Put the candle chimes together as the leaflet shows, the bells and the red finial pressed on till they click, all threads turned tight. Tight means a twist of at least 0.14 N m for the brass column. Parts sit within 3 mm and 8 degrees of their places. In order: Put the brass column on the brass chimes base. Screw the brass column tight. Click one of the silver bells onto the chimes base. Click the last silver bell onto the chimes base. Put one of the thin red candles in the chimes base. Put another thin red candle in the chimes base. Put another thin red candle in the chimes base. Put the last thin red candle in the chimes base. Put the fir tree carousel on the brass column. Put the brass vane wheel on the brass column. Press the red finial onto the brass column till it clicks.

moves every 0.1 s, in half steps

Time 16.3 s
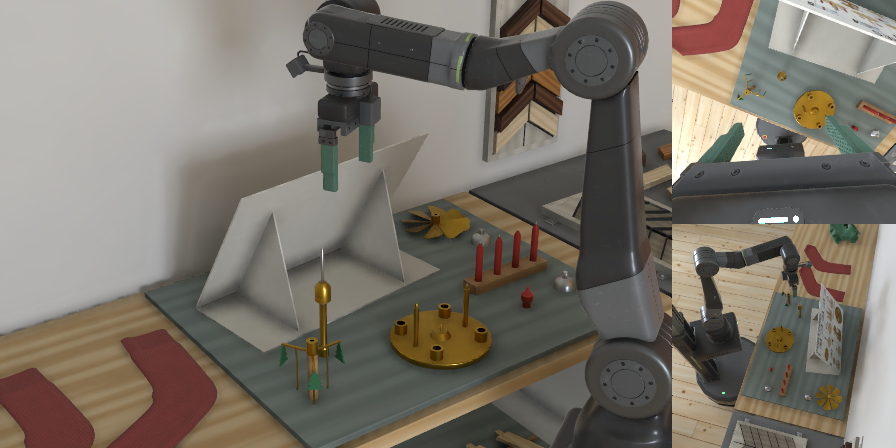C526 R502659622500600500544500590110e578595569

R501498498500500500460
R497496505500500500460
R492492518501502503460
R480484539502506504460
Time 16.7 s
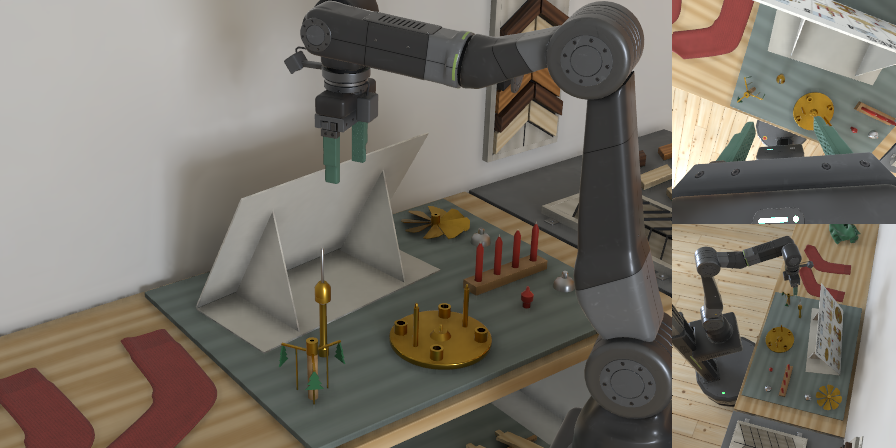C526 R500658625499600500545500589070e576596570

R466472561503508506472
R456466579506512510500
R451462587507516511500
R450460589509520512500
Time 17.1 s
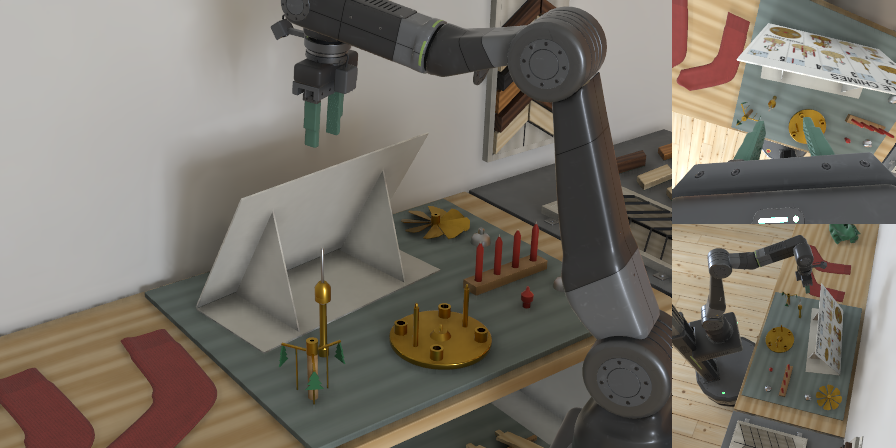C526 R491651642493600505554500584050e567599578

R450460589510520515500
R452462586511516513500
R456464583508514510500
R465470568505510507500
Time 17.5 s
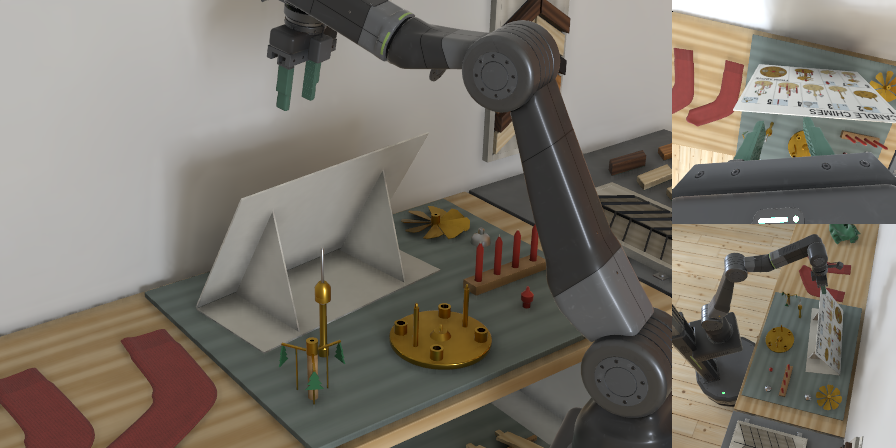C526 R480643660486598512564500577050e554607589

R477480544504506505500
R491486520
R497494505
hold
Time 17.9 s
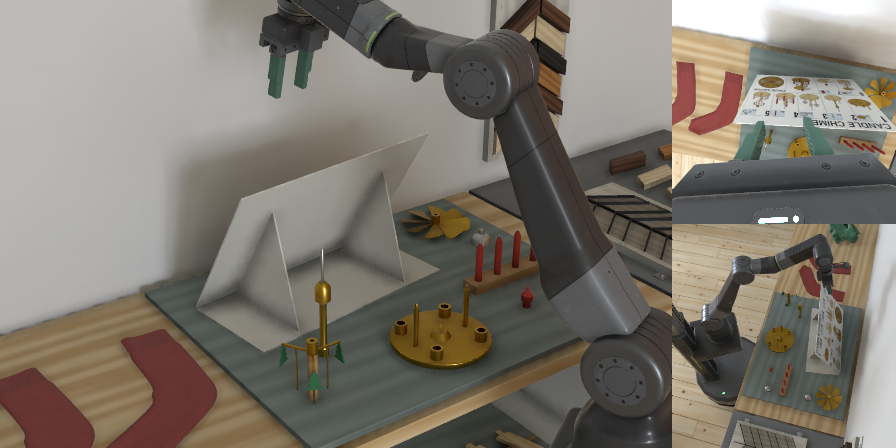C526 R478641665485598513565500576050e549611594

hold
R501498498
hold
R505504491500498500500
R508514479500492500500
R514526460498482499500
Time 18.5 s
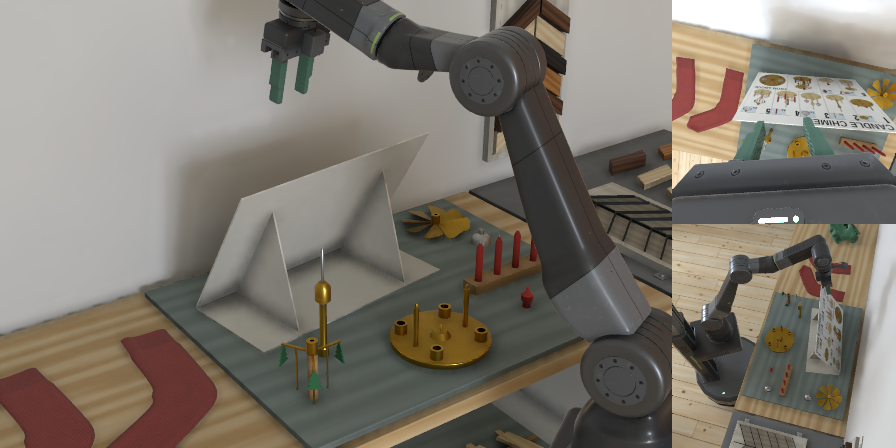C526 R479643662484598512562500579050e551609592

R520542442496472495500
R524548435497466494500
R522548439497462494500
R520542447497462494500
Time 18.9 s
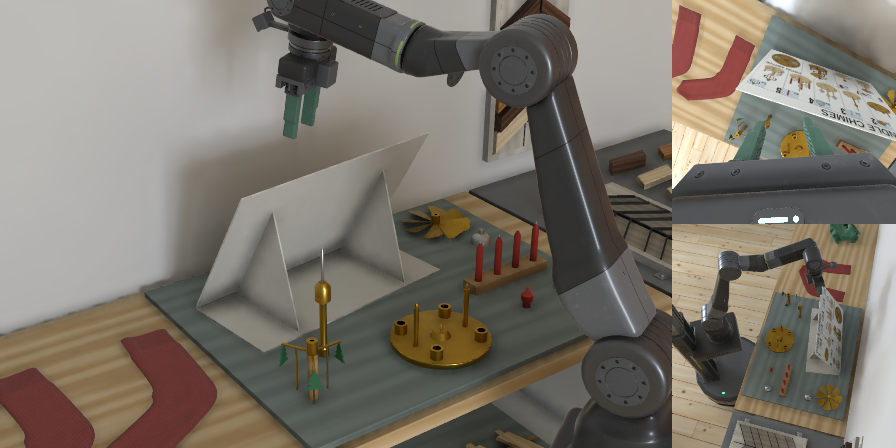C526 R483654649486599506539500592050e559603584

R518540453497462494500
R516538456498462492500
R518536457498462492500
R515538458498462492500
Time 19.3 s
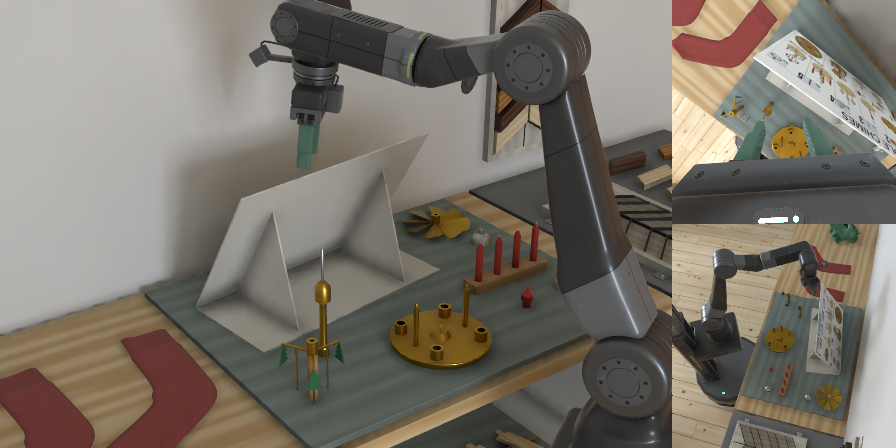C526 R486662640491600501512500599050e563601581

R517540459500462493500
R517544459500462493500
R518548457500462493500
R518560457500464493500
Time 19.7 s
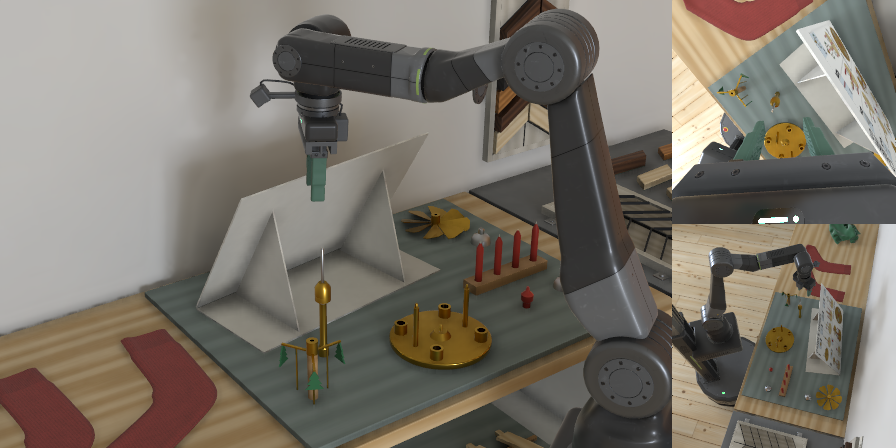C526 R489673632496600499484500599050e565600577

R516570461501464494500
R513566470501472494500
R508550486502484497500
R505530496
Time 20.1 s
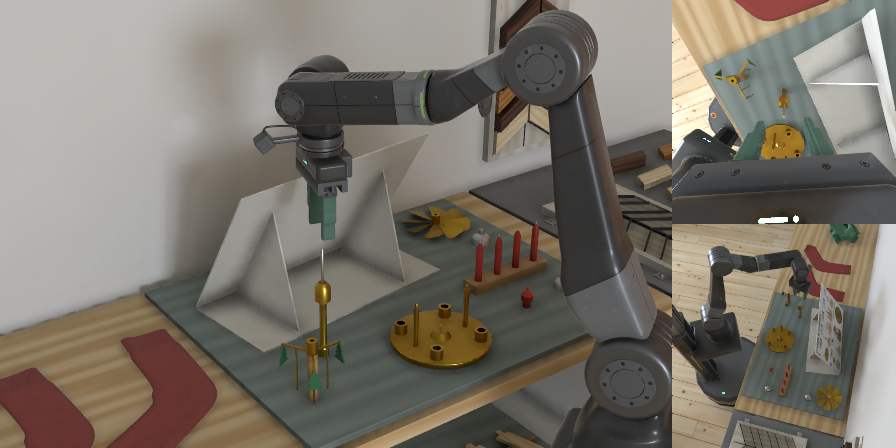C526 R491685627500600500467500594050e564600576

hold
hold
hold
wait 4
R503514499
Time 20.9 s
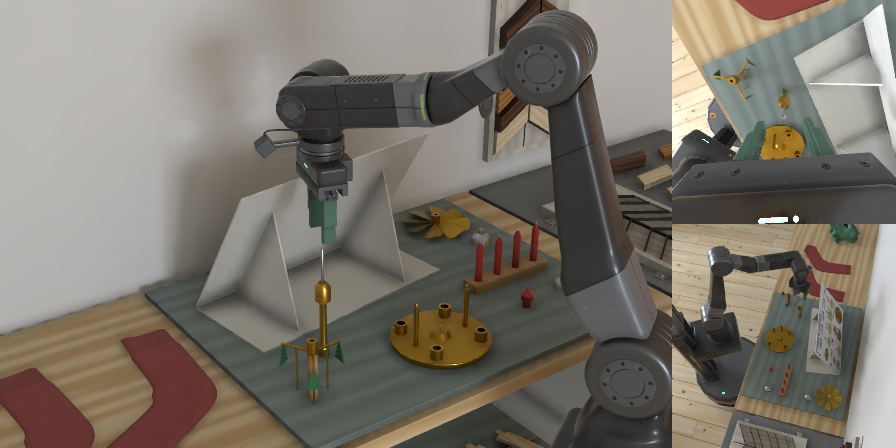C526 R492686627500600500467500594050e564600576

R503534499
R501558498
R501574498
R501580498500498500500
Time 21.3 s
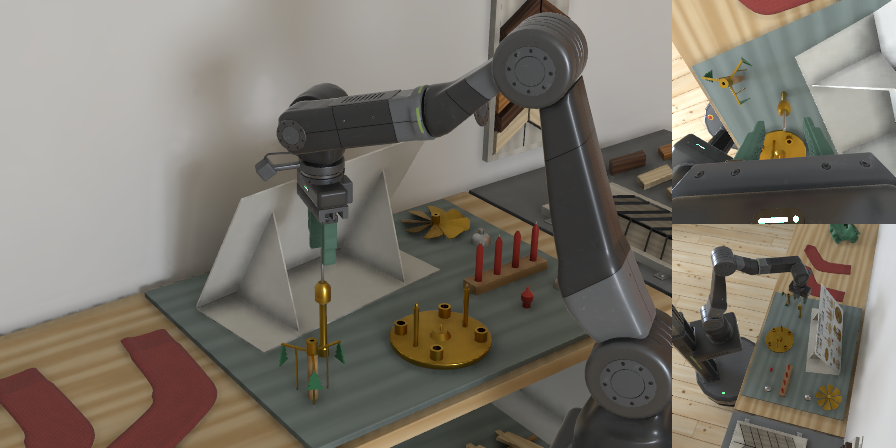C526 R492698627500600500467500594050e560601577

R503578499
R503564499
R503544499
R501522498
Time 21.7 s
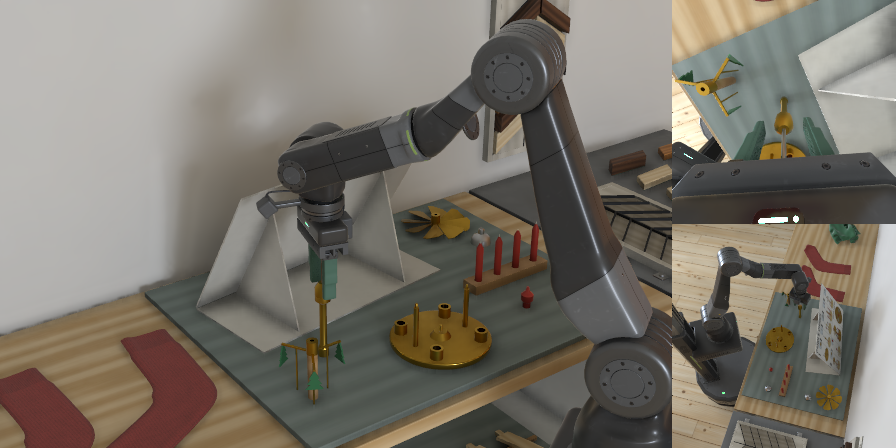C526 R492711627500600500466500594050e555604580

hold
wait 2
R503498499500500500460
R503498499500500500460
R503498499500500500460
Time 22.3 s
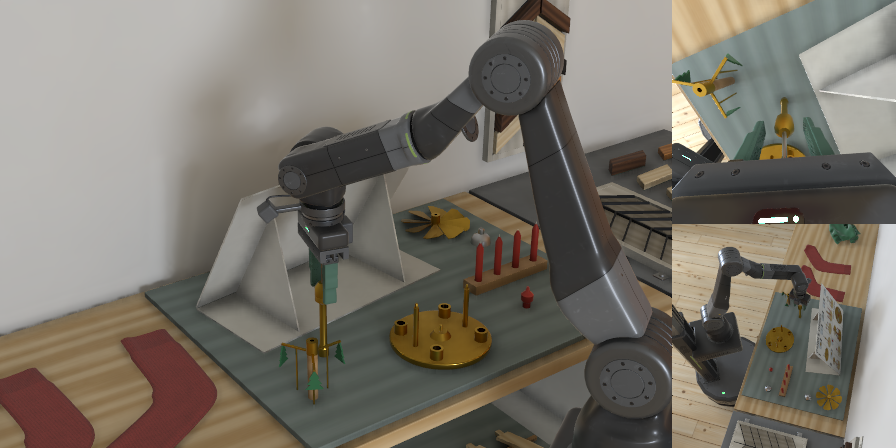C526 R492712627500600500466500594050e555604580

hold
R501498498500500500470
hold
R501490498
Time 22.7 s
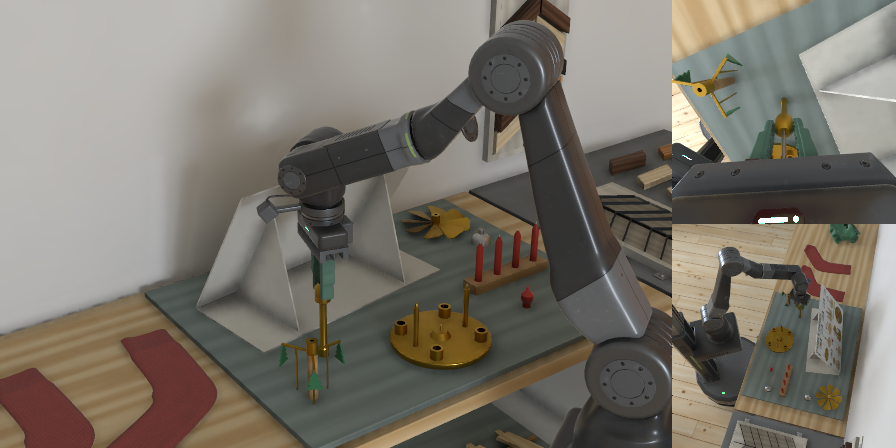C526 R492712627500600500466500594025e555604580

R503472499
R509454508500496500500
R520440521500488500500
R537438536500480500500
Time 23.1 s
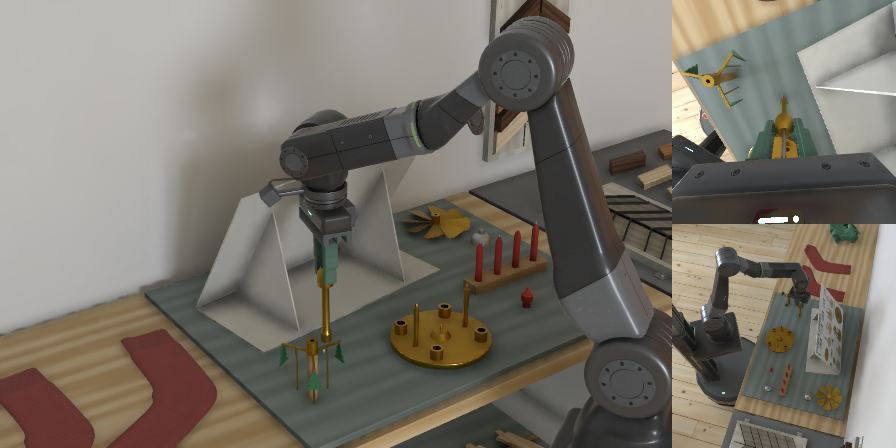C526 R493704629500600500463500593025e559602579

R556444547500472500500
R567456548500468500500
R569466540500466500500
R571476530500466500500
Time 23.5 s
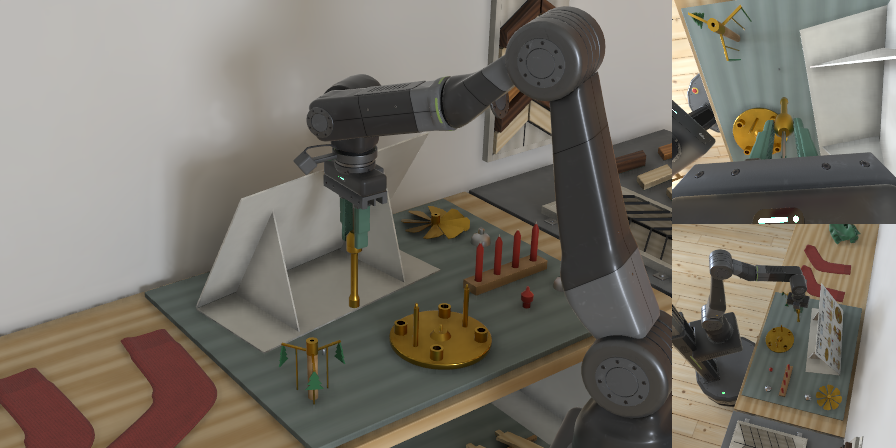C526 R506695638500600499443501582025e568599580

R572480519502466501500
R573486510502466501500
R575490502501464498500
R581498492501466498500
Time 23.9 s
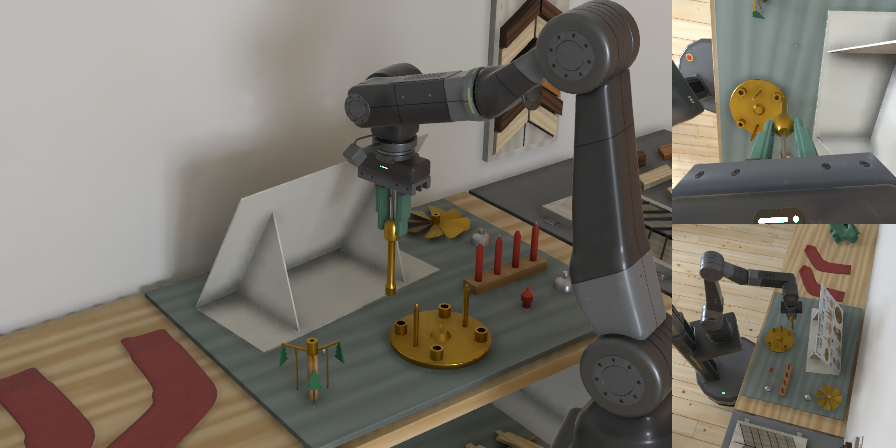C526 R522692641500600500424500564025e577597577

R588508480500468500500
R582522474500470500500
R564536473500476500500
R540540479501484498500
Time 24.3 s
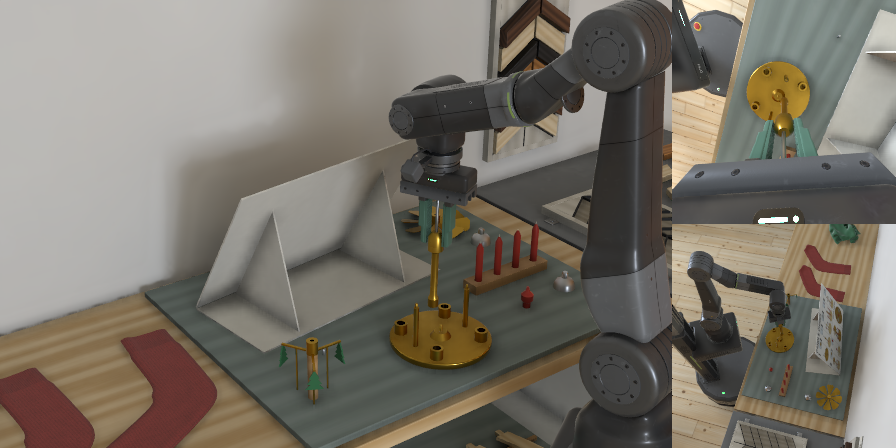C526 R538697637500600500411500546025e586594571

R516534488501492498500
R502522497
R501510498
R501500498
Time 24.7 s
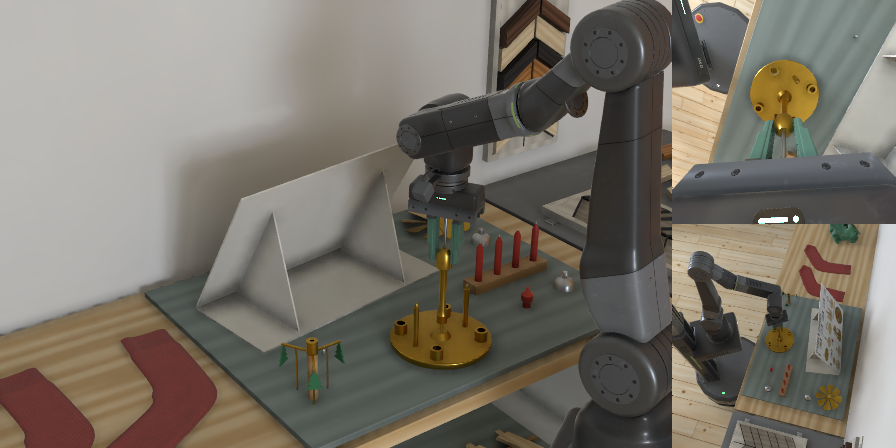C526 R540703636500600500410500543025e585595572

hold
hold
hold
R498502499
R498506499
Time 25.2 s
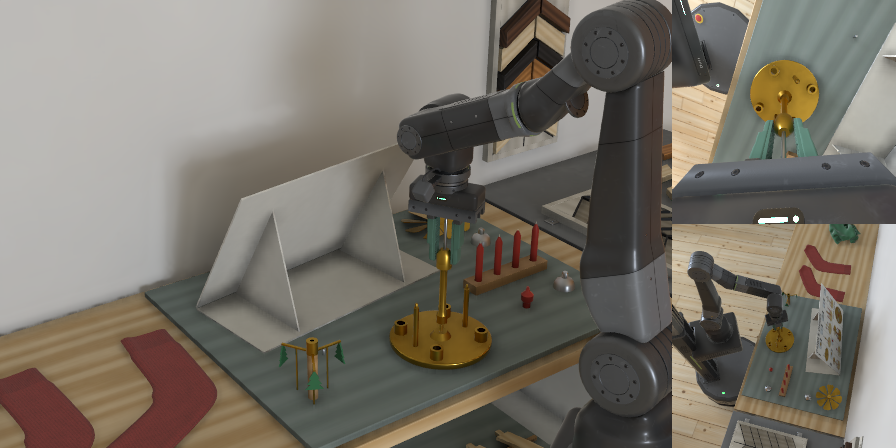C526 R540703636500600500410500543025e585595572

R498508499
R501510498
R501510498
R501510498
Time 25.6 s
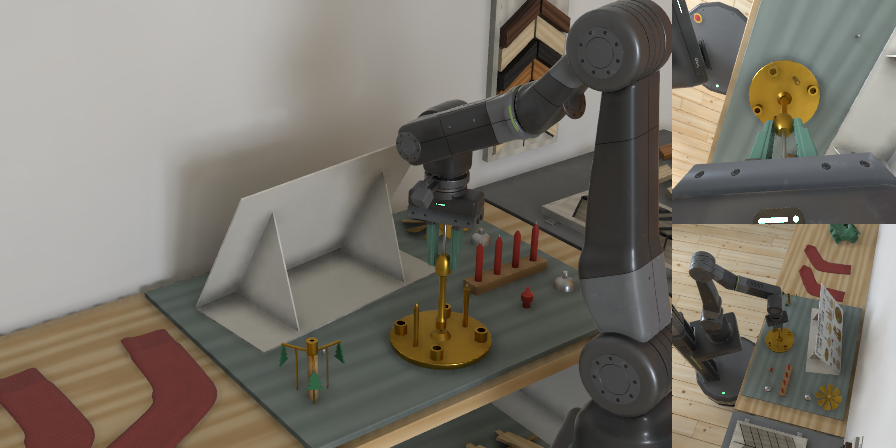C526 R540705636500600500410500543025e584595573

hold
hold
R501500498499544502500
R501500498499588502500
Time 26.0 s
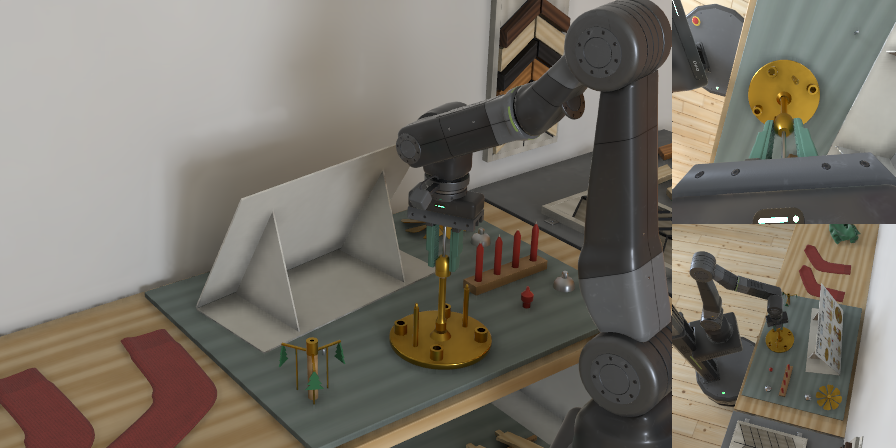C526 R540706636500600500416500554025e584595573

R501500498500606500500
R499500497500606500500
R499500497500606500500
R500500500500608500500
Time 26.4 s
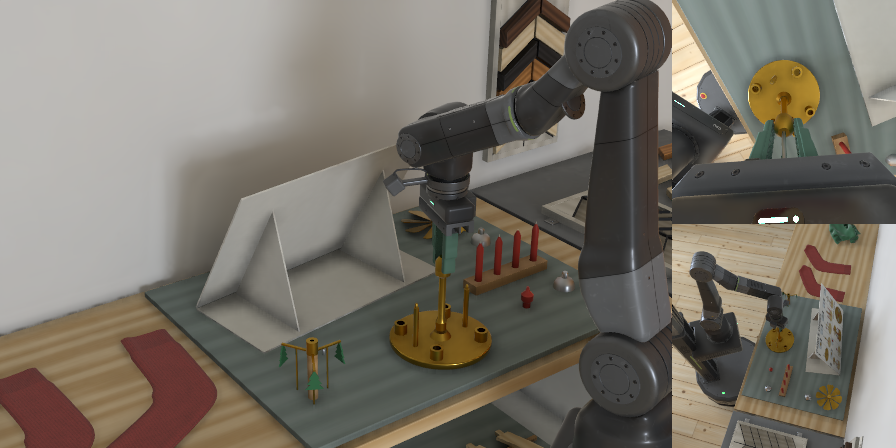C526 R540706636500600500478500598025e584595573

R500502500500608500500
R500502500500608500500
R500502500500606500500
R500502500500606500500
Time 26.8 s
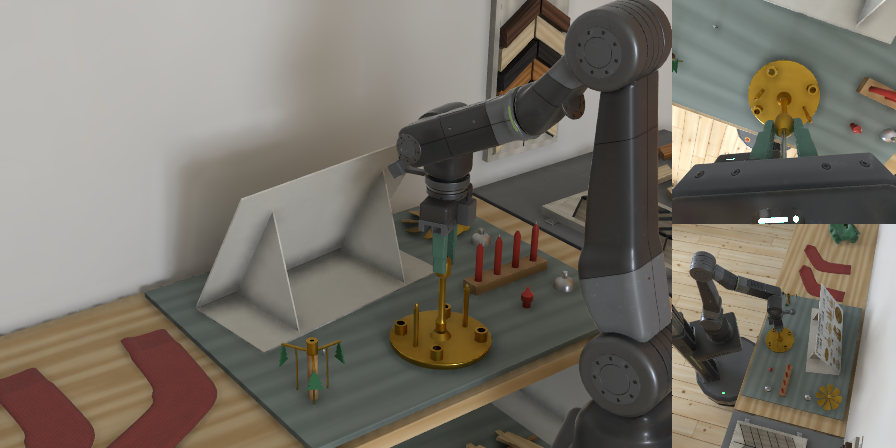C526 R540706635500600500554500584025e584595573

R500502500500608500500
R500502500502608501500
R500502500502608501500
R500502500500608500500
